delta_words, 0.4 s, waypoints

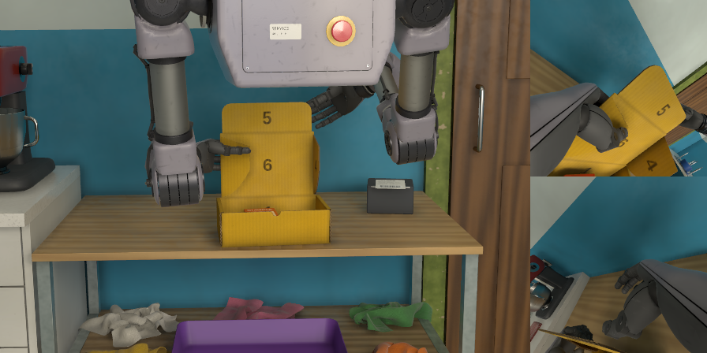R 102 205 2011, -89 42 -19, -10 23 97, 60, tips 15 10 125, 24 84 125, 5 85 126, -14 85 122, -36 85 109. L -51 295 1925, 99 8 15, 15 -1 -99, 5, tips 16 -37 123, 21 -57 125, 5 -57 125, -12 -57 120, -30 -56 109. Base. Camera 1309, 0 18 98, 100 1 0

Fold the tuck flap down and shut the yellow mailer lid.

R left 75 up 1 near 23 tipnear 7 ccw 2 tipright 6 open 1t500500500i500500500m500500499r500500500l500501500 L right 2 down 8 near 4 tipnear 1 close 5t503466481i498522490m500511494r500503499l500502499 B500500500
